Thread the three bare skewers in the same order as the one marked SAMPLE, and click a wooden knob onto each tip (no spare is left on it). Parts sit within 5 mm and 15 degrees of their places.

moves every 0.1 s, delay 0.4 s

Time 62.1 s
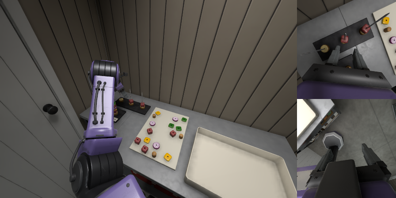C537 R626570193500600500558500419094e589557131 L458623426535592518545501411041e464539341 E555536

L576510463500535494500
L573510461499535494500
L570510458499535494500e517499499
L567510454498535494500e519500499
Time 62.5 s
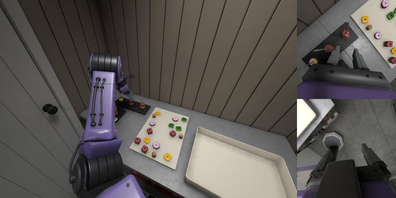C537 R626570193500600500558500419094e588557131 L477623416542590508517501401041e469535338 E555536

L563510450498534494500e520500498
L560510445498534495500
L557510441497534495500
L555510436497534495500
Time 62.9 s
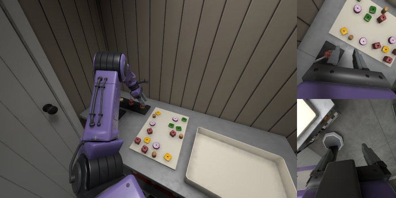C537 R626570193500600500558500419094e589557131 L499626404547588491481500402041e474534337 E555536

L554510433496534495500
L552511432496532496500
L547511439496526497500
L539512449497519498500
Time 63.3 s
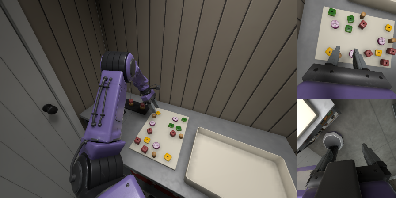C537 R626570193500600500558500419094e588557131 L520630386544584470444500417041e480534336 E555536

L529515463
L519520476e517506499
L511524487
L505525494
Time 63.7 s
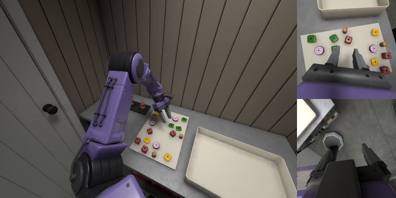C537 R626570193500600500558500419094e588557131 L535633367536582455422500438041e487534334 E555536

L503518498
L500511500
L500504500
hold
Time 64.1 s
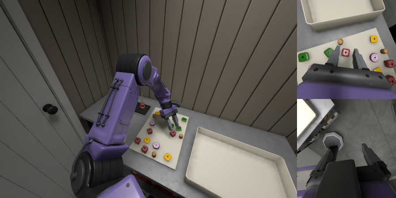C537 R626570193500600500558500419094e588557131 L540639361534581452419500441041e491536335 E555536

hold
hold
L499506500500499500500
L498513499500497500500
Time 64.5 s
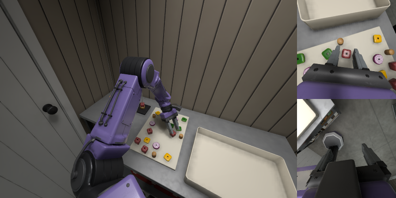C537 R626570193500600500558500419094e588557131 L540643360534581453419500441041e492538336 E555536

L497519498
L498520499500498500497
L499517499
L500512500500499500497
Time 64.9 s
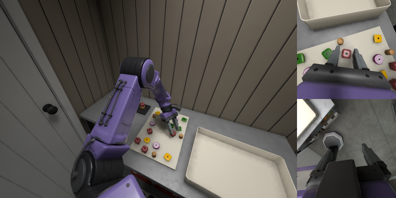C537 R626570193500600500558500419094e588557131 L540644360535581453420500440041e492538336 E555536

hold
L500503500500500500497
hold
L500500500500500500497
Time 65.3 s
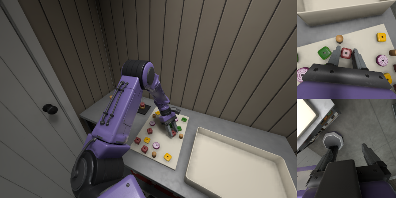C537 R626570193500600500558500419094e588557131 L540649360536581453421500439036e493541338 E555536

hold
L500500500500500500497
hold
hold
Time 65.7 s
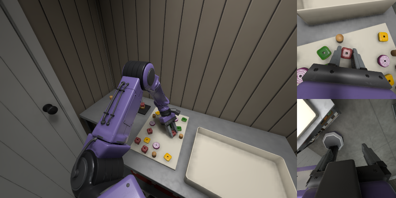C537 R626570193500600500558500419094e588557131 L540650360536581453421500439031e493542338 E555536

L499500500500500500497
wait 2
L500500500
L500498500
L500488500
L499475501500499500500
L491461509500495500500
L482452520500490500500
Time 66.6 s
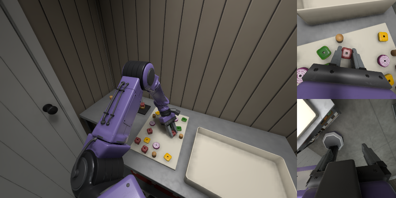C537 R626570193500600500558500419094e588557131 L540650360536581453421500439030e493542338 E555536

L467453536500482500500
L455458551500474500500e464481493
L447464560500469500500e464486496
L443467564500466500500e465490498
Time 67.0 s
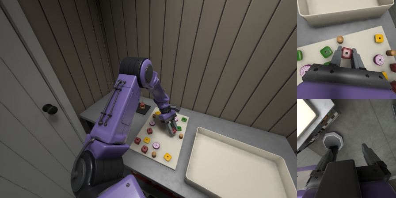C537 R626570193500600500558500419094e588557131 L538641362538581455423500436030e489536335 E555536

L444469564500465500500e468493498
L444470562500464500500e471495498
L444470561500464500500e475497498
L444471559500464500500e478497498
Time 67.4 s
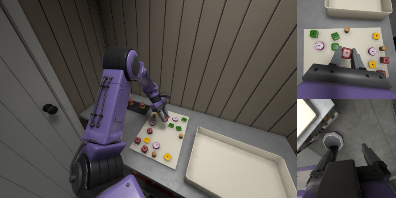C537 R626570193500600500558500419094e589557131 L524629378549581468445500417030e478531334 E555536

L443471558500464500500e481498498
L442471556501464500500
L441472555501464500500
L439472554501464500500
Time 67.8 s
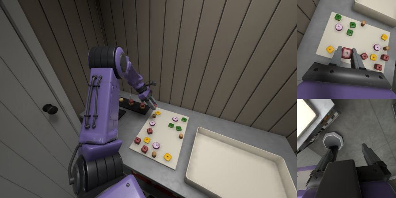C537 R626570193500600500558500419094e588557131 L506619397557581488479500402030e470529333 E555536

L437474554500464500500
L434476554500464500500
L431480555500464500500
L427485555501464500500
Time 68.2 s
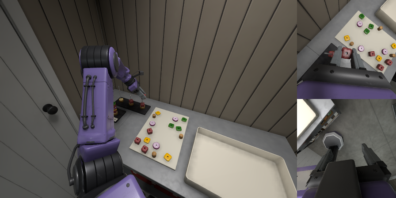C537 R626570193500600500558500419094e588557131 L489611413558581510517500401030e464529333 E555536

L426490555501465500500e488528520
L426495554501467501500
L436501547500473501500
L448506539500480501500
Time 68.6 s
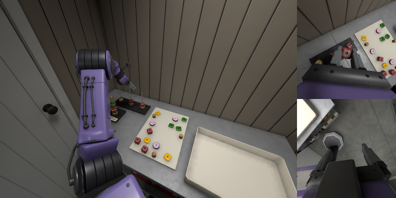C537 R626570193500600500558500419094e588557131 L468604430551581530552500414030e460533336 E555536

L464512527501487500500
L476515518
L487512510
hold
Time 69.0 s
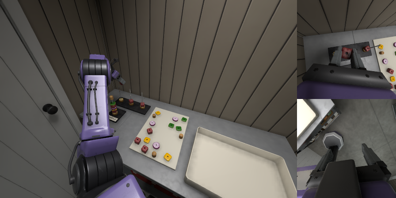C537 R626570193500600500558500419094e588557131 L446604445538581544576499435030e455544343 E555536

L498503502
hold
hold
hold
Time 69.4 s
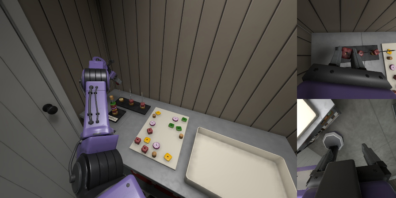C537 R626570193500600500558500419094e589557131 L442607449536581546579500439030e452551346 E555536

L500503500
L501506500
L501511500
L501516500
L500527500
L499538500
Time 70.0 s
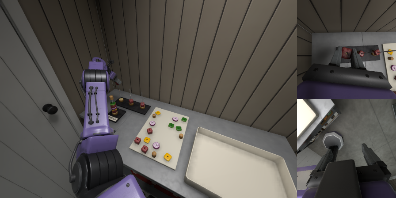C537 R626570193500600500558500419094e588557131 L441608449536581547579500439030e452552346 E555536

L499550499
L500558500
L500563500
L500563500
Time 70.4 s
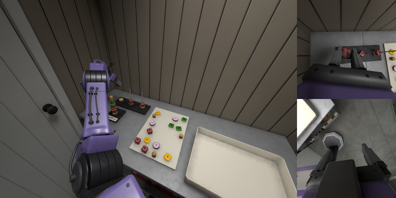C537 R626570193500600500558500419094e588557131 L442615449536581547579500439030e451554347 E555536

L500552500
L499538499
L499522500
L499510499500500500511
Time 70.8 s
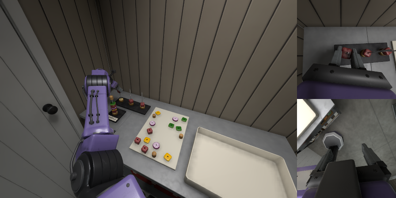C537 R626570193500600500558500419094e588557131 L442633449536581547579500439031e450562349 E555536

hold
hold
hold
L500500500
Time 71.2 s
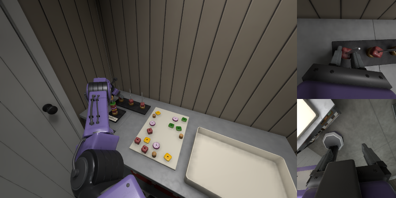C537 R626570193500600500558500419094e589557131 L442642449536581547579500439030e449568350 E555536

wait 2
L500487500
L500472500
L501449500e508471497
L501431500
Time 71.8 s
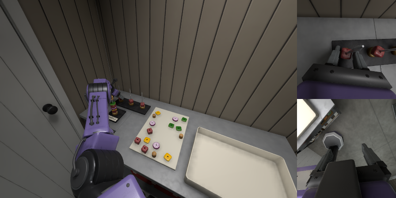C537 R626570193500600500558500419094e588557131 L442643449536581547579500439041e449568350 E555536

L500417499
L501412499
L509421495499501501500
L521438489498502501504
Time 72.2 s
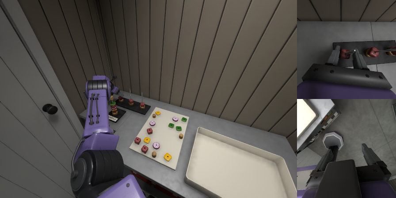C537 R626570193500600500558500419094e589557131 L442632449536581547579500438041e451561349 E555536

L542461479497505502500
L561480471496508503500
L575492463495510504500e549455477
L583498459495512505500
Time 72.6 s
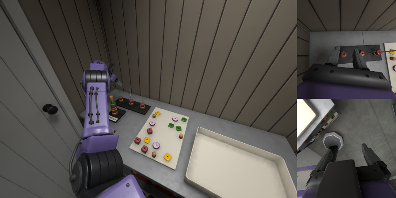C537 R626570193500600500558500419094e589557131 L444607448536581546578500438046e453550345 E555536

L585503457494513506500
L586507457494513506500
L584515457494514506500
L582523458494514506500
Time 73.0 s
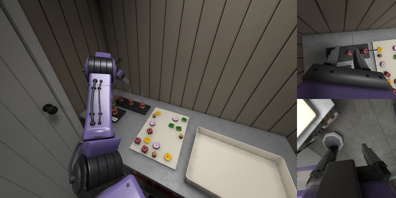C537 R626570193500600500558500419094e588557131 L463602439537584540573500432045e466536339 E555536

L578534459494514506500e546497485
L574543461495513506500
L566552465495512506500
L557557469496510506500
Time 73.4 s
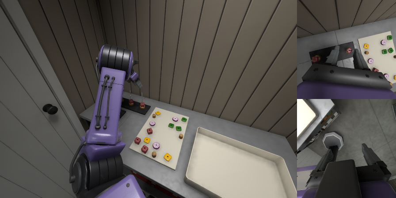C537 R626570193500600500558500419094e588557131 L492606425536589529562501421045e480529332 E555536

L543555476497508504500
L530550483
L518545489
L511542494
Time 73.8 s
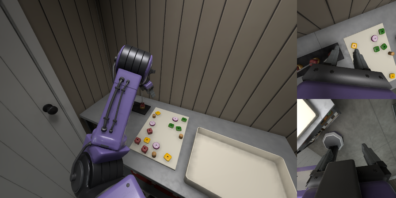C537 R626570193500600500558500419094e588557131 L512621415533592520551501414045e493531329 E555536

L506540496
L503536498
L501525499
hold
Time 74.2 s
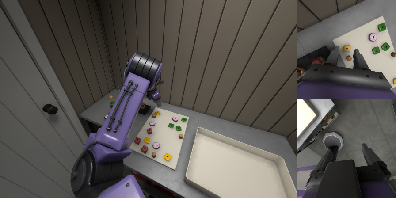C537 R626570193500600500558500419094e588557131 L518634411532593518549500413045e498536331 E555536

L500505500
hold
hold
hold
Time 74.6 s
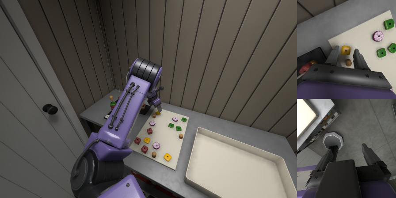C537 R626570193500600500558500419094e588558131 L519643411533593518549500413045e498540335 E555536

L500508500500498500500e505505500
L499515499500496500500
L499522499500496500500
L500523499500497500497
L500520500
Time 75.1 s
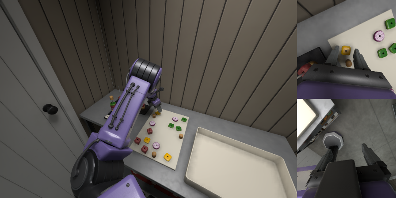C537 R626570193500600500558500419094e588557131 L519643411533593518549500413045e498540335 E555536

L500514500500499500497
hold
L499503500500500500497
hold
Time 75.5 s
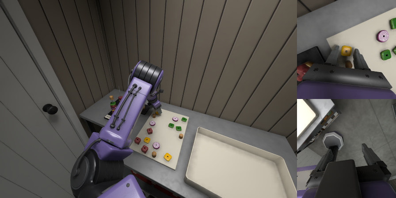C537 R626570193500600500558500419094e588557131 L519649411532593519552500415042e499544337 E555536

L500500500500500500497
hold
L500500500500500500497
hold
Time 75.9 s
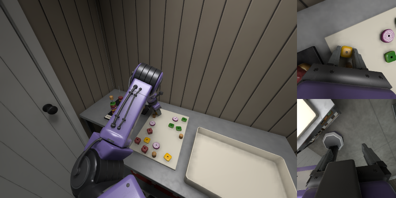C537 R626570193500600500558500419094e588557131 L519652411532593520552500415037e499545337 E555536

L500500499500500500497
hold
L500500500500500500497
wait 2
L500500500
hold
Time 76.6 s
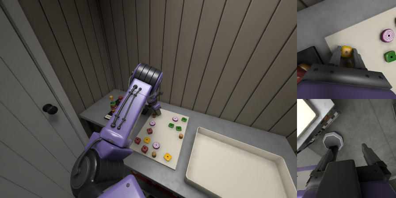C537 R626570193500600500558500419094e588557131 L519652411532593520552500415034e499545337 E555536

L500498500
L500489500
L500476500
L497456502500501500500
L492439503500502500500
L485426507500504500500
L477421511500506500500e483471483
L468421515500507500500e478476489
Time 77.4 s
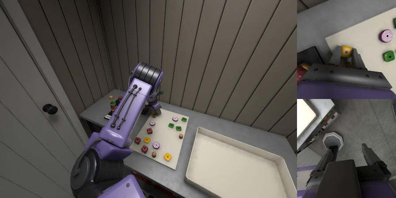C537 R626570193500600500558500419094e588557131 L519647411532593520552500415034e499542335 E555536

L461425519500508500500
L451436524500508500500
L444450527500507500500
L444471526499506500500
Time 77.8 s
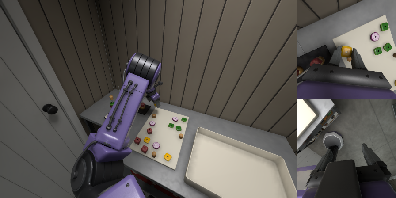C537 R626570193500600500558500419094e588557131 L514627413533593519549500413034e495532330 E555536

L451489523
L464505517
L478513512500501500500
L489513506
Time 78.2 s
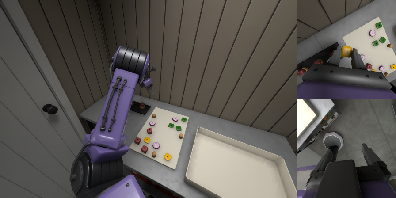C537 R626570193500600500558500419094e588557131 L500607420534593516542500409034e484530332 E555536

hold
hold
L499501500
hold
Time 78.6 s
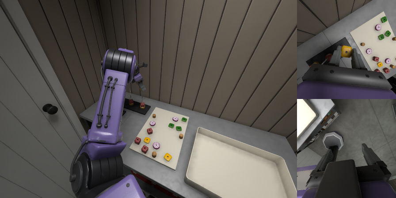C537 R626570193500600500558500419094e589557131 L489608425535593514539499408034e478534337 E555536

hold
L500502500
L501505500
L501510500
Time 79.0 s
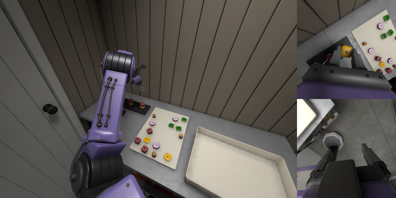C537 R626570193500600500558500419094e588557131 L488609425535593514539500408034e478535337 E555536

L501517500
L501530500
L500545500e506516511
L500558500
L499565500
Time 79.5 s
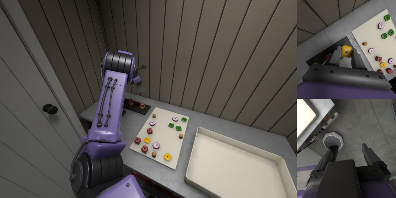C537 R626570193500600500558500419094e588557131 L488612425535593514539500408034e478535338 E555536

L500557500
L499544500
L500525500501500500500
L500512499501500500512
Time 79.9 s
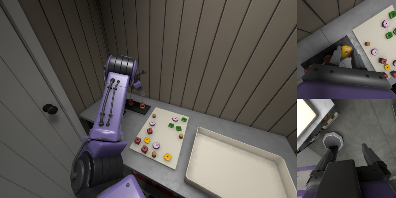C537 R626570193500600500558500419094e588557131 L489624425535593514539500408034e479541342 E555536

L500504499
hold
hold
hold
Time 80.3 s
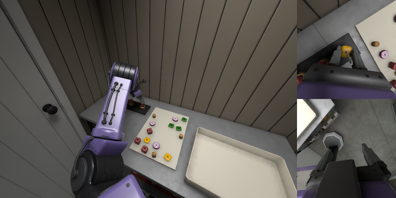C537 R626570193500600500558500419094e589557131 L489638425535593514539500408034e479546344 E555536

hold
L496490498
L490481494
L477476482500502500500
L468478467500506500500
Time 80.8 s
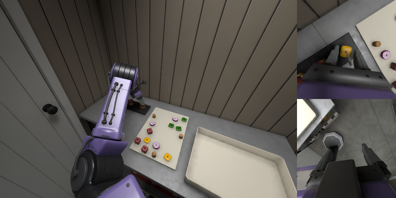C537 R626570193500600500558500419094e588557131 L489638425535593515539500408046e479546345 E555536

L475486446500514500500
L491494429500522500500e495460469
L510501417500529501500e502461465
L522504411499533501500e506465464
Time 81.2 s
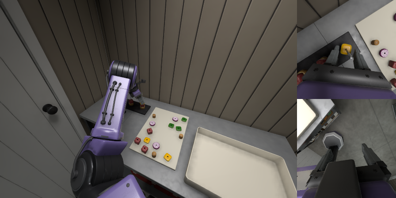C537 R626570193500600500558500419094e588557131 L485634423535593515538500408046e477540341 E555536

L527505410499535501500e506469464
L529506409499536500500e506472465
L529506409499537500500e511475465
L529507410499535500500e520479465
